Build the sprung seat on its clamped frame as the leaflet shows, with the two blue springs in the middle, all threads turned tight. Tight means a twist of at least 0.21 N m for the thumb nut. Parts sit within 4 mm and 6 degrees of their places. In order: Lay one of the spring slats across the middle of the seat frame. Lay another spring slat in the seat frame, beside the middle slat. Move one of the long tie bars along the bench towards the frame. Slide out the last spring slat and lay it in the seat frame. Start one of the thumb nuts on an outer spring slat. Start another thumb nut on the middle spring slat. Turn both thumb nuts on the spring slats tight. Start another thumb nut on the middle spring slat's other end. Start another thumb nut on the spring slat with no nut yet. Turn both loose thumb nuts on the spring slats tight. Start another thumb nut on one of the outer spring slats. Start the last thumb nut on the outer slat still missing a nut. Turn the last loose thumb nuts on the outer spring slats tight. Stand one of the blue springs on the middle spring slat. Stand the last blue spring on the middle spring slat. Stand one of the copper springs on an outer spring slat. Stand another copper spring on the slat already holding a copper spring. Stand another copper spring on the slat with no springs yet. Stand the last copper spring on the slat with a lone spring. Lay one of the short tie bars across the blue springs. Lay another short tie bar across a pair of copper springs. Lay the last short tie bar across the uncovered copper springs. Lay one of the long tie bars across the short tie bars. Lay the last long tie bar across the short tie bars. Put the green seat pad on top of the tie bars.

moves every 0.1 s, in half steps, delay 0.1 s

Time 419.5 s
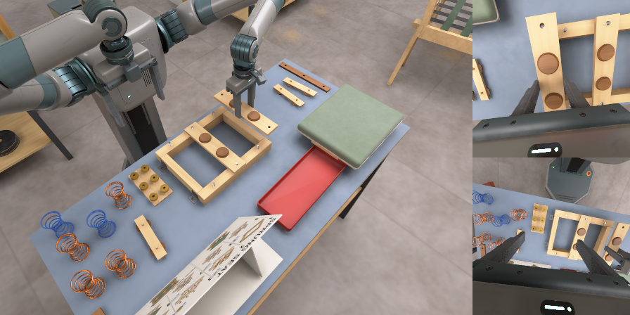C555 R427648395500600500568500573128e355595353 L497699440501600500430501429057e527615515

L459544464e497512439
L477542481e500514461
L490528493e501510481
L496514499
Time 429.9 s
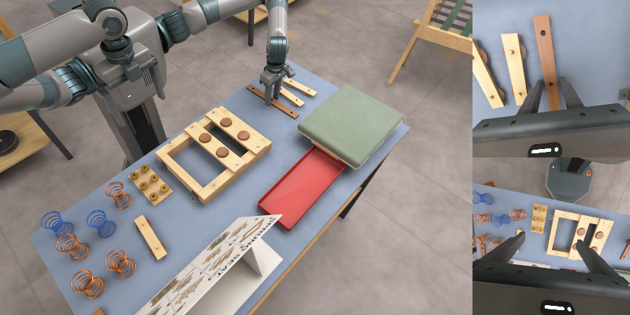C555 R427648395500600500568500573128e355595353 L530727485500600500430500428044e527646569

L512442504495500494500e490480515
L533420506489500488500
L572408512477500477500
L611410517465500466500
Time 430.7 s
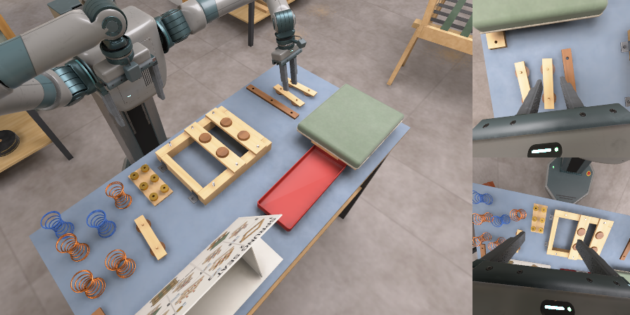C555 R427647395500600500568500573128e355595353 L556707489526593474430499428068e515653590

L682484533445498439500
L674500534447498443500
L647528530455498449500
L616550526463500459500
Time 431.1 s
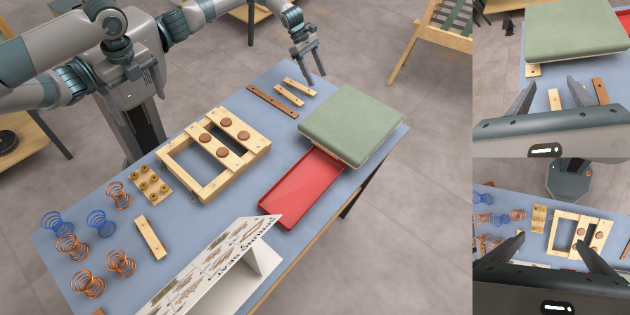C555 R427647395500600500568500573128e355595352 L585705493551570450430499428076e506662601

L573560517476500471500
L539554510485500482500
L514536505
hold
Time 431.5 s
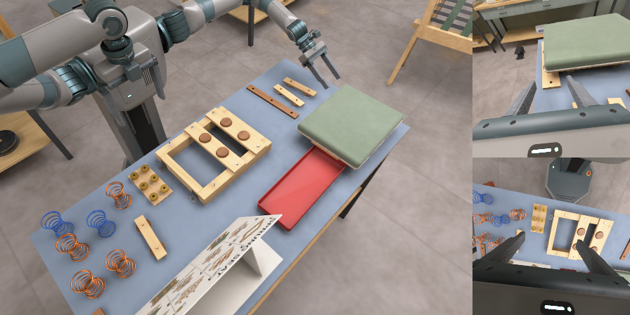C555 R427648395500600500568500573128e355595352 L598714496560554441430500428076e505664602

hold
hold
hold
hold
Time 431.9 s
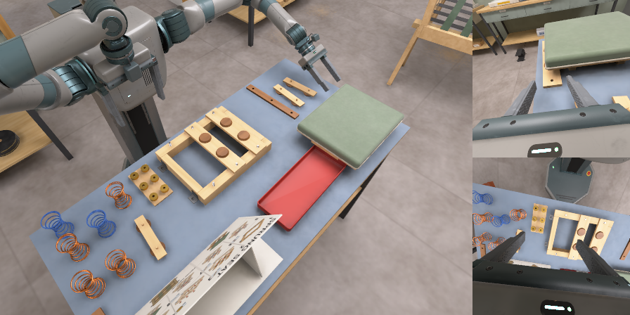C555 R427648395500600500568500573128e355595352 L598716496561553441431500428076e505664602

L500490500504500505500
L501482498509500509500
L502476494516500516500
L500482493519502518500
L499498492517502517500
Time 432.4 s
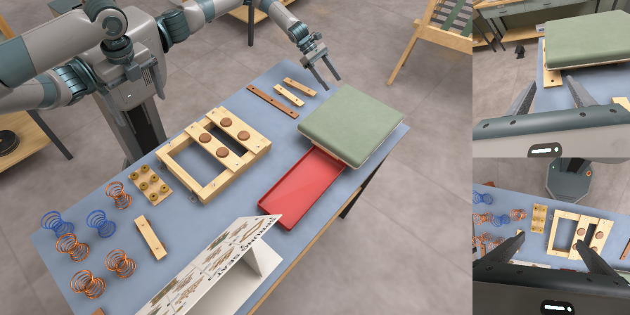C555 R427647395500600500568500573128e355595352 L599714496558559444431500428076e508662600

L499520494512500514500
L508534489507500507500
L517540483
L527542472
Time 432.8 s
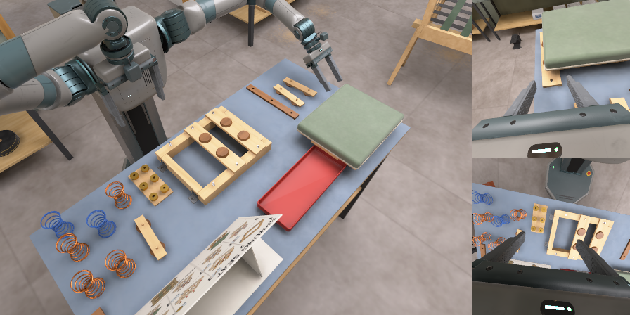C555 R427648395500600500568500573128e355595352 L600717495553567448430500428076e511661595

L531542466e537484450
L526534470e533486453
L521526478e526486462
L511512488
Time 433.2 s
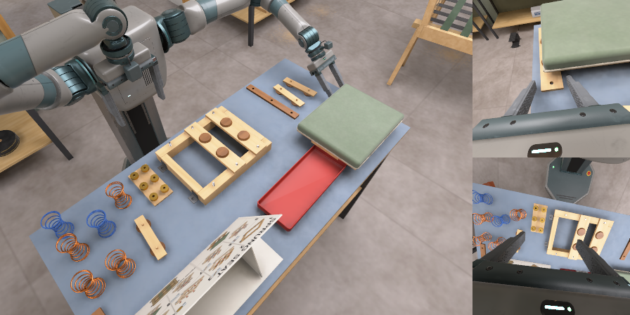C555 R427648395500600500568500573128e355595352 L604724490553567448430500429076e517659589

L503502495500500500469
hold
hold
hold
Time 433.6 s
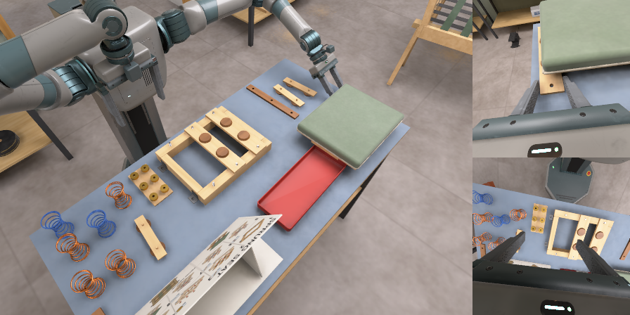C555 R427647395500600500568500573128e355595353 L606725489553567448430500429057e517658588

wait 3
L493498507
L485498518
L471496538
L459496554
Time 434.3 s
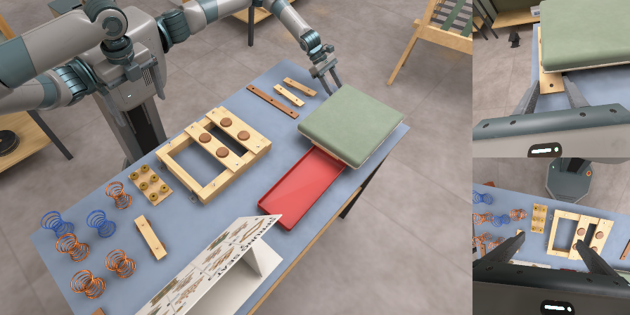C555 R427648395500600500568500573128e355595353 L605725490553567448430500429057e516659590

L450496568
L445496574
L444496576
L445496578
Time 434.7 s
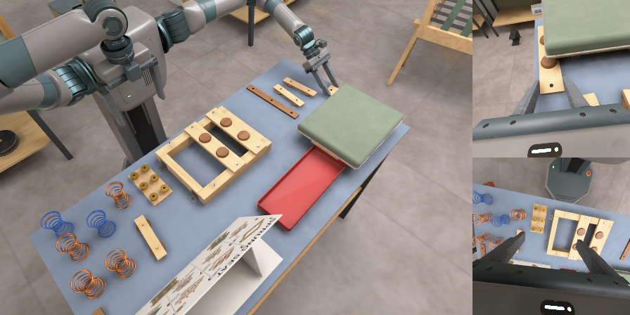C555 R427647395500600500568500573128e355595353 L597725501553567448430500428057e506664601

L446496577
L448496571e427536559
L457496558
L467496543
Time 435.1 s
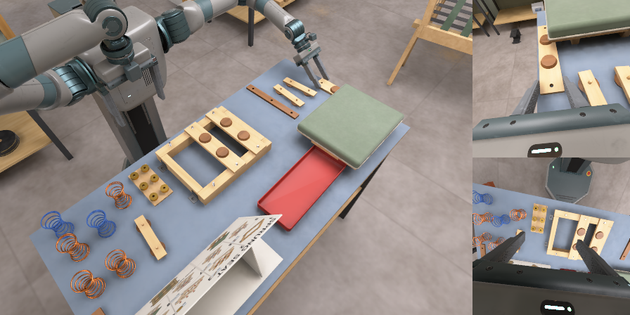C555 R427647395500600500568500573128e355595352 L589725513553567448430500428057e495669611

hold
L489498512498500499519
hold
hold
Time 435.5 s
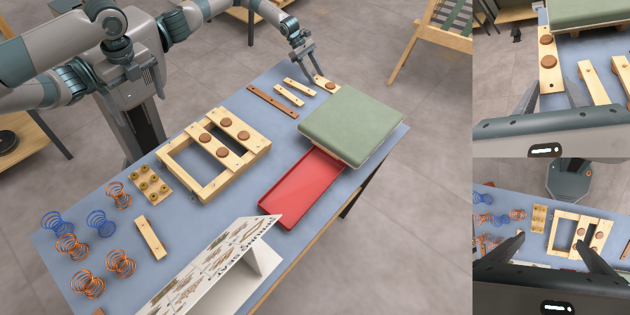C555 R427648395500600500568500573128e355595352 L586725517553567448430500429076e491671613

hold
hold
hold
L498494499
L498484499
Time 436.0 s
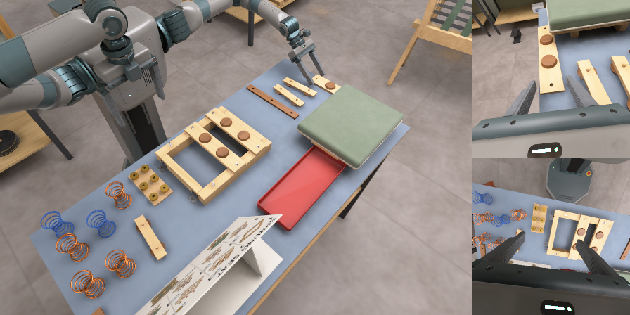C555 R427648395500600500568500573128e355595352 L586725517553567448430500429076e491671613

L498470499502500501500
L502450494507500505500
L512434486512500511500
L529438469524500524500
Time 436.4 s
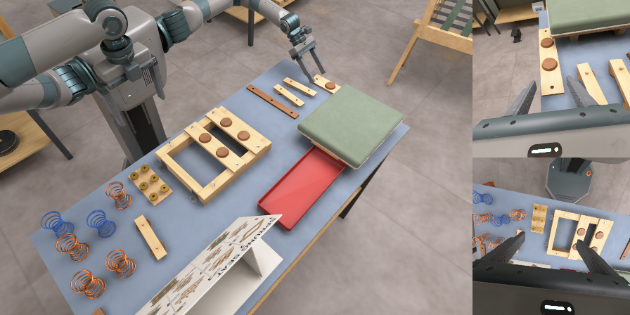C555 R427647395500600500568500573128e355595352 L587719517552569449430500428076e493670612

L545452453538500536500
L558476443549500549500
L562494436555500554500
L559508437555498554500e649424285
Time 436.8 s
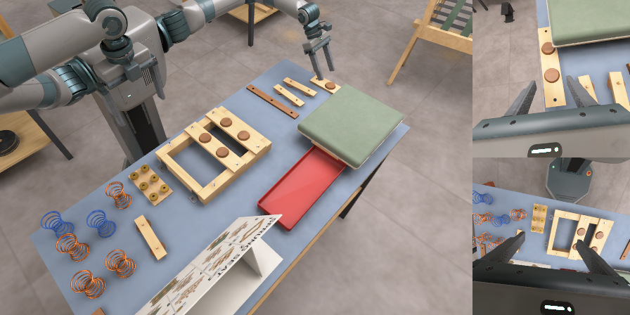C555 R427648395500600500568500573128e355595352 L596714509533588467430500429076e514657592

L553514439550498550500e624446279
L544520445545498547500e603468274
L537520455540500538500
L527512465529500528500
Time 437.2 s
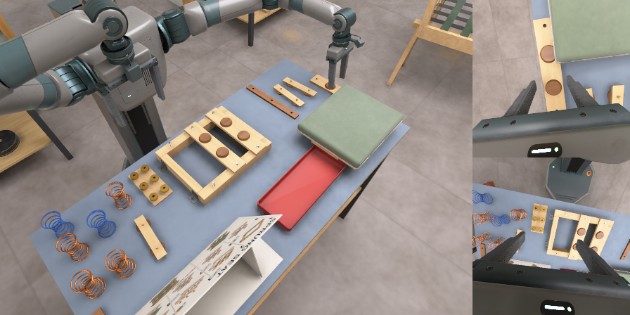C555 R427648395500600500568500573128e355595353 L604717500507599491430499428076e531650559

L515506479520500517500
hold
hold
hold
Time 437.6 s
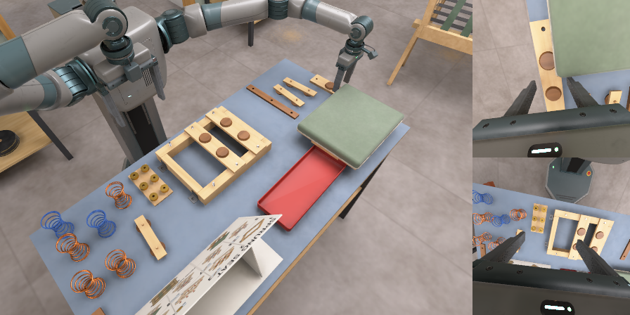C555 R427648395500600500568500573128e355595353 L606718498500600500430499428076e535650545

hold
hold
R491508489 L498508499
R479520478 L500518497
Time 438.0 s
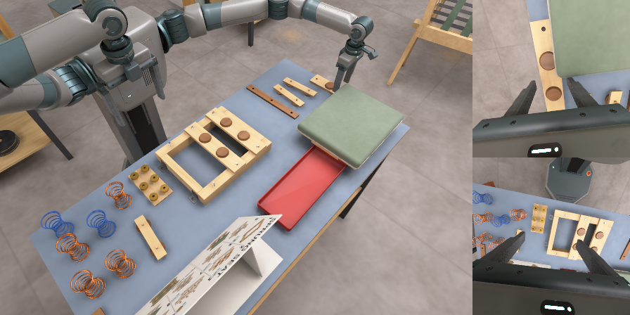C555 R427648395500600500568500573128e355596352 L606719498500600500430500428076e535650545

R462542454 L500532497
R445562432e437560458 L498540496
R428582410e412578451 L497538498
R418594398e398592450 L497530498
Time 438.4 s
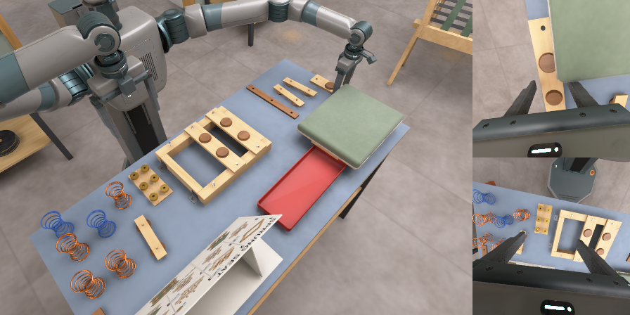C555 R420656386500600500568500573128e346604347 L607725497500600500430500428076e535652544

R411600391e390604454
R412602389e389608463 L497508500500500500469
R416598394e392602476 L497500500
R423588404
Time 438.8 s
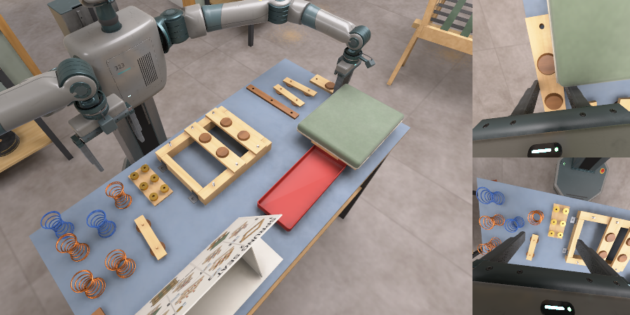C555 R407672368500600501568499573128e328620340 L607727497500600500430500428057e536653544

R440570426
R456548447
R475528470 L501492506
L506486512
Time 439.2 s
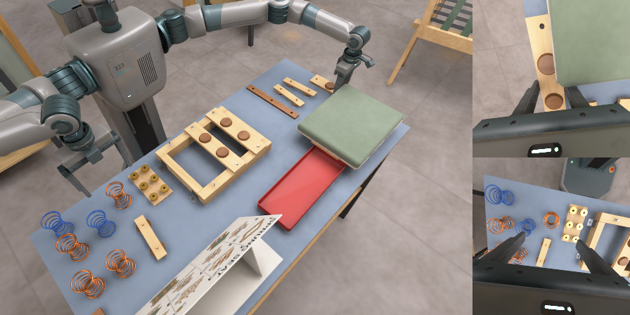C555 R399682358500600501568500573128e317630339 L607727497500600500430500428057e536654544

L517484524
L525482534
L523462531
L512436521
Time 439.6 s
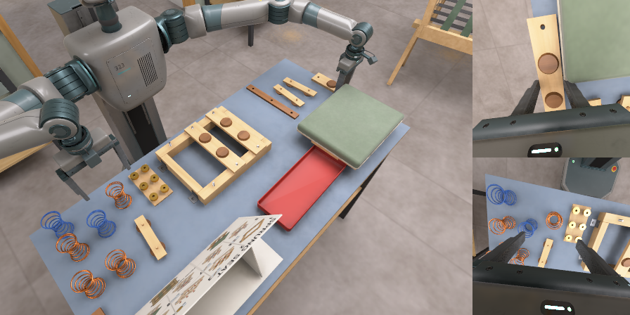C555 R398683357500600500568500573128e317631339 L610725501499600500430500428059e536653543

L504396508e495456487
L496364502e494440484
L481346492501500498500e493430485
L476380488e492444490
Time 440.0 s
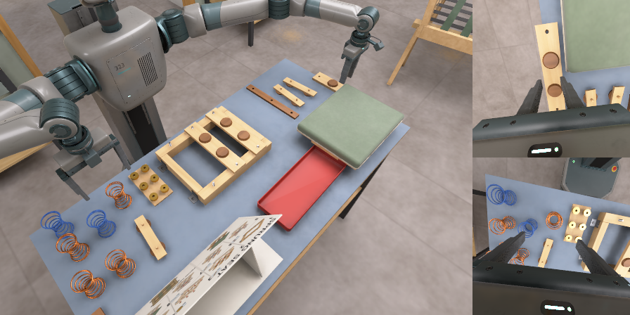C555 R398682357500600500568500573128e317630339 L610706502500600500430500428045e535645542

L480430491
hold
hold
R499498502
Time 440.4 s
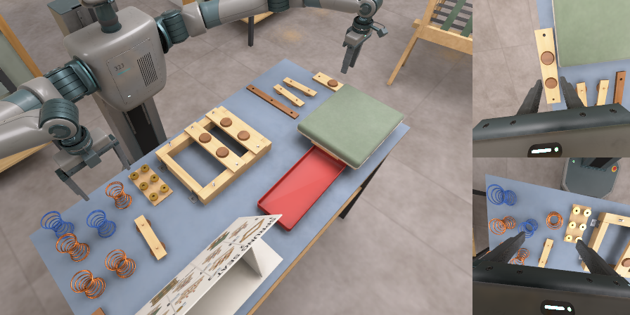C555 R398683357500600500568500573128e317631339 L608698501500600500430500428045e534641542

hold
L497500500500500500531
L497510500
L499528502
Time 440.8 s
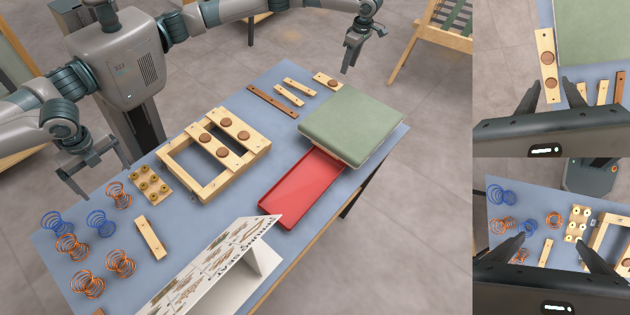C555 R398682357500600500568500573128e317631339 L608698501500600500430500428076e534641542

L500556503
L504582505500502500500
L505600503
L505606503
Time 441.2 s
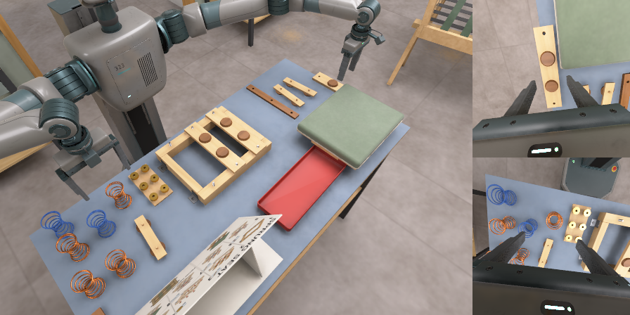C555 R398682357500600500568500573128e317631339 L609709501500600500430500429076e535646543

L503598502
L503586502e505538493
L500562503e502522494
L499542502498500499500e503518495
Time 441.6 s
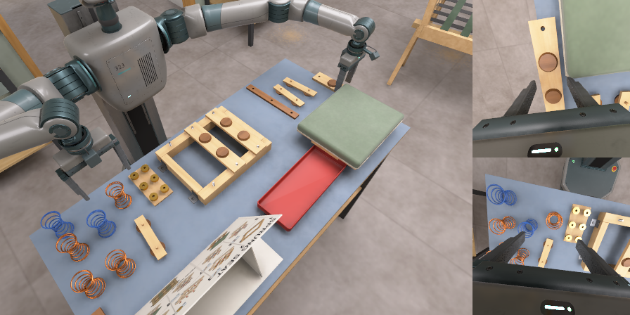C555 R398682357500600500568500573128e317631339 L610724501500600500430500429076e536653543

L497522500e500508497
L497508500498500499469e503508495
Le501502496
hold
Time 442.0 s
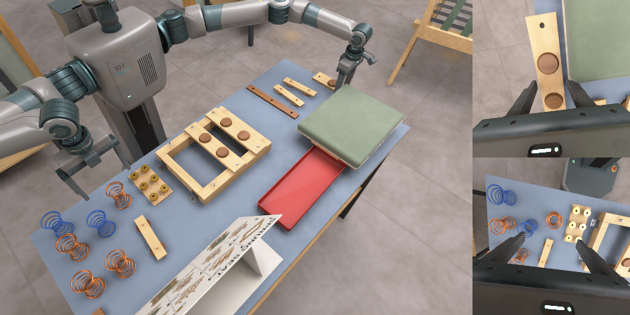C555 R398682357500600500568500573128e317631339 L610727501500600500429500429057e536654544

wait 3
L497494500
L497480500
L497456500
L497418500
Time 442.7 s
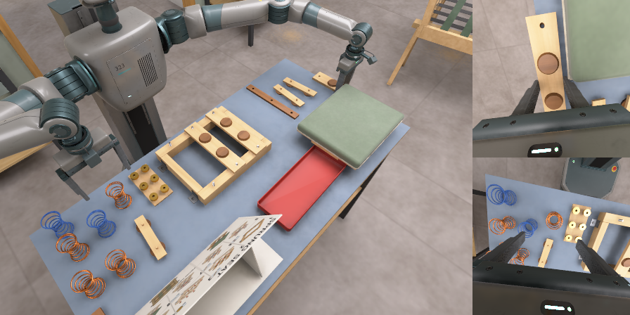C555 R398682357500600500568500573128e317631339 L610725501500600500429500429057e535653544

L497380500
L496346499
L491330496e493424468
L475330487
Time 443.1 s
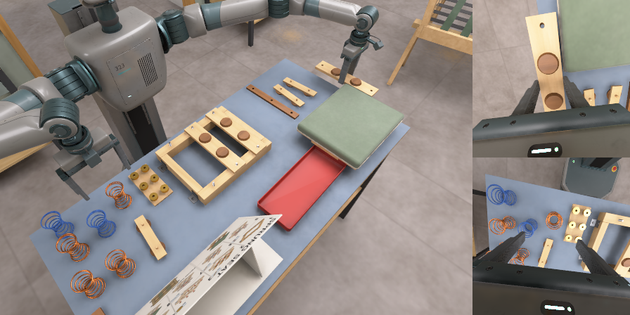C555 R398682357500600500568500573128e317631339 L610705501500600499430500429057e535644543

L454342472
L421368452
L392392431
L368420417e487464525
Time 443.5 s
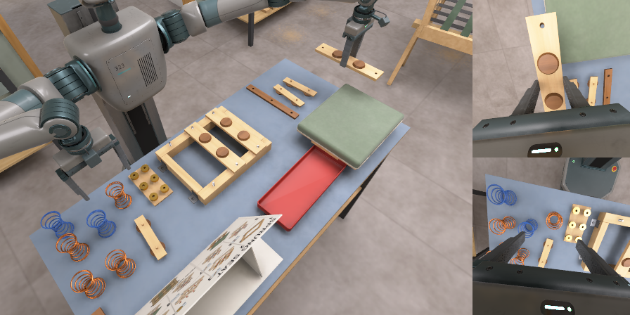C555 R398682357500600500568500573128e317631339 L600682495501600500430501429057e532634544

L355438408e487468518
L347456405e491474509
L343466399e493476495
L343476399e497478483
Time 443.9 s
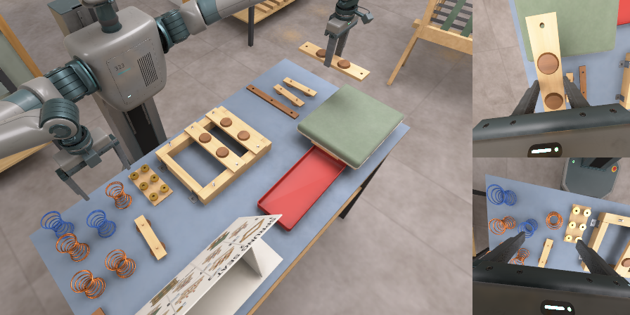C555 R398682357500600500568500573128e317631339 L578674480502600500430501429057e530629548

L342482398e498478472
L342488398e500476458
L340492397e500474444
L342496398e499470436
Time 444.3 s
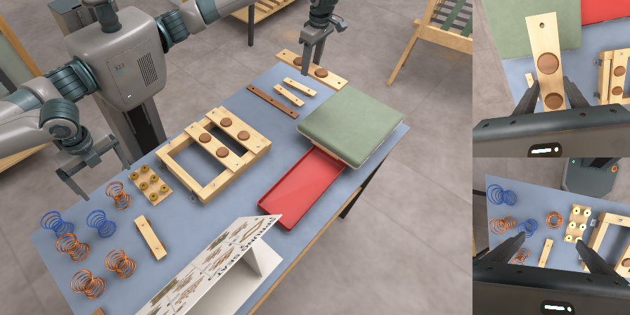C555 R398682357500600500568500573128e317631339 L554672464502600500430501429057e530625543

L342500398e497468424
L342502398e495466416
L340504397e492466404
L340504397e488464396
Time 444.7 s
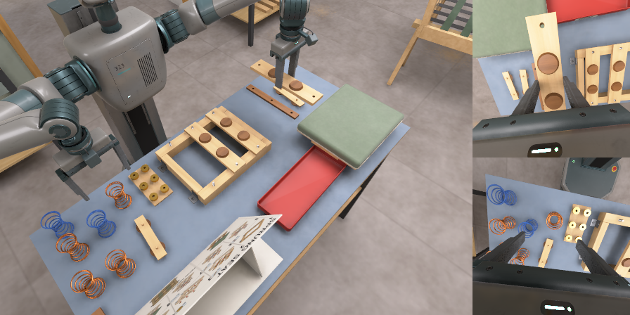C555 R398682357500600500568500573128e317631339 L529672447502600500430501429057e529620531

L342508398e482464387
L342508398e476464378
L342510398e469466373
L342512398e462470366
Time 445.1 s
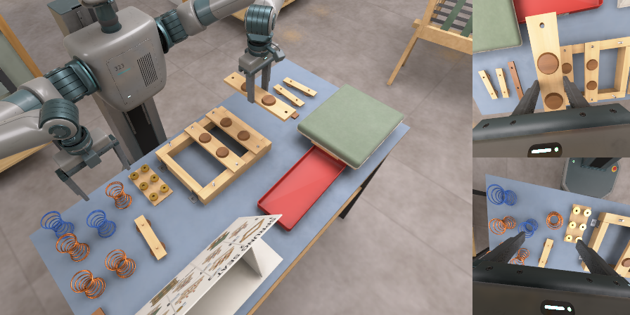C555 R398682357500600500568500573128e317631339 L505673431502600500430501429057e526613513

L342514398e453472362
L342518398e445476359
L343522399e437482357
L345534401498502503500e432492357
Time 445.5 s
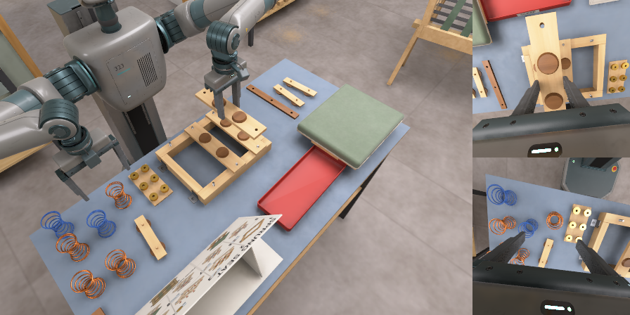C555 R398683357500600500568500573128e317631339 L481676415501600500430501429057e517608491

L350548404e428504359
L360572411e432522364
L376598422e439540374
L408620443e458556397
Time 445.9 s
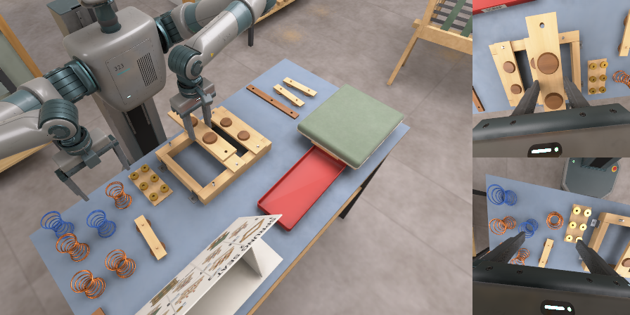C555 R398683357500600500568500573128e317631339 L459685400501600500429501430057e506610469

L440628463e476564422
L468610483
L485582494
L493546500499500502500
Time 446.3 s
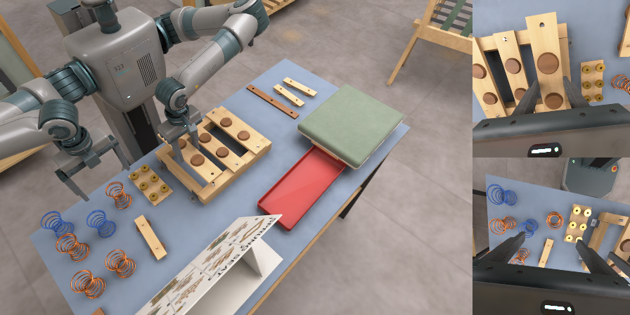C555 R398683357500600500568500573128e317631339 L451703395500600500429500430057e504618460

hold
hold
hold
hold
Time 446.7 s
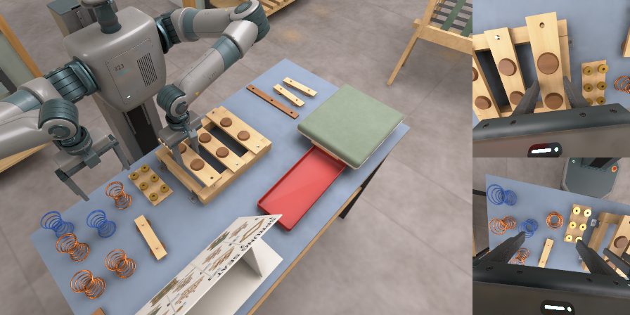C555 R398683357500600500568500573128e317631339 L451706395500600500429500430057e504620459

hold
R500498503
hold
L501498506
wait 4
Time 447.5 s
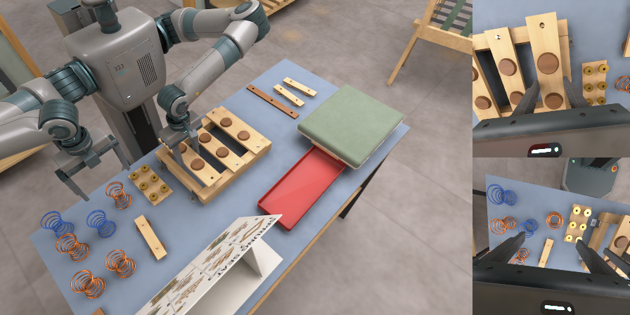C555 R398683357500600500568500573128e317631339 L451706395500600500429500430057e504620459

L500508503
L502518504
L502526504500498500500
L502528504
L500528503
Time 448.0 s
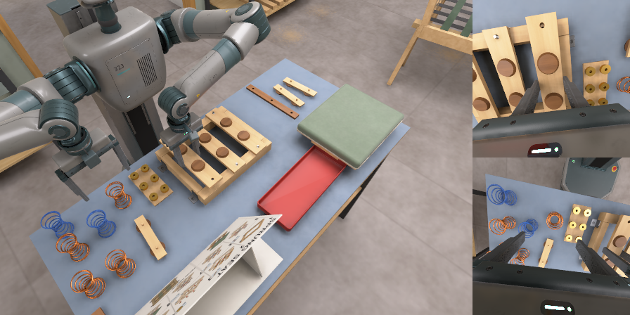C555 R398683357500600500568500573128e317631339 L451710395500600500429500429057e505622459

L499528502
L499526502
L500524503
L500516503
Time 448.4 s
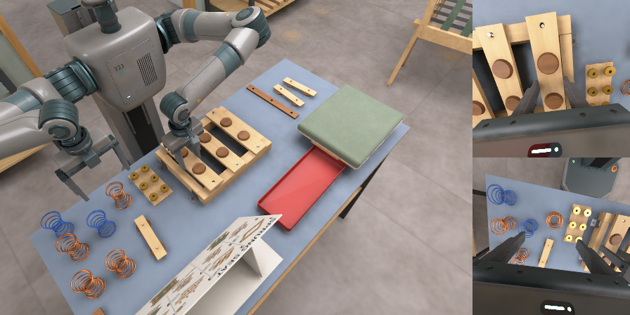C555 R398683357500600500568500573128e317631339 L451714395500600500430500429057e505625457

hold
hold
hold
L500500503500500500515
hold
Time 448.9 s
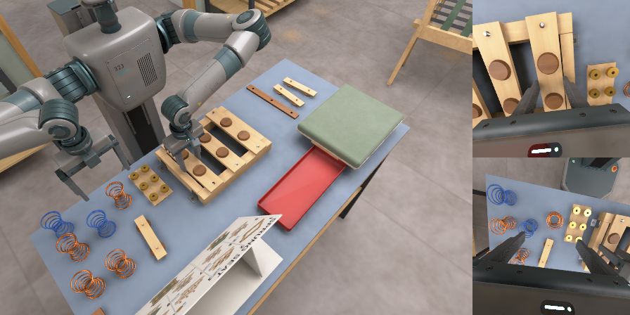C555 R398683357500600500568500573128e317631339 L451716395500600500430500429057e505625457

hold
hold
hold
hold
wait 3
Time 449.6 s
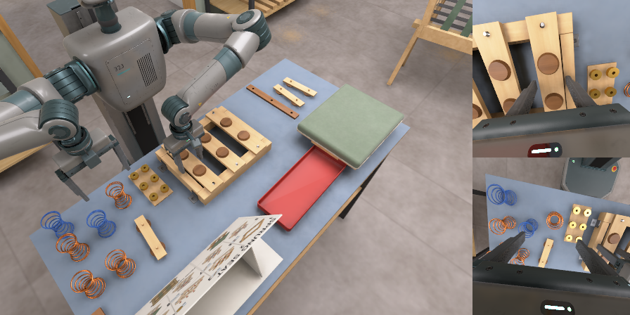C555 R398683357500600500568500573128e317631339 L452716395500600500430500429072e505626457

hold
L499494502
L499482502
L500464503e495478507
L501430506498502499500
L505398511498506499500
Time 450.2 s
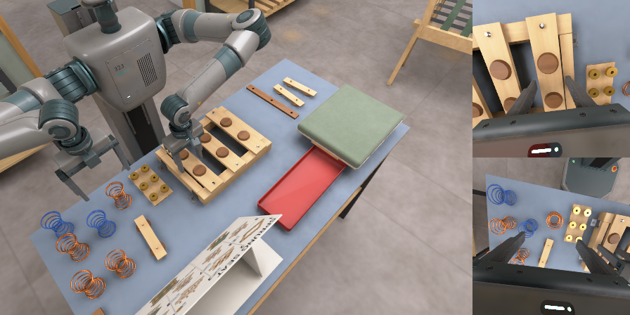C555 R398683357500600500568500573128e317631339 L452713395500600500429500429072e505623458

L514374529500518500500
L526370550500532500500
L542392579500552500500e542462586
L557424604500568500500e559482600
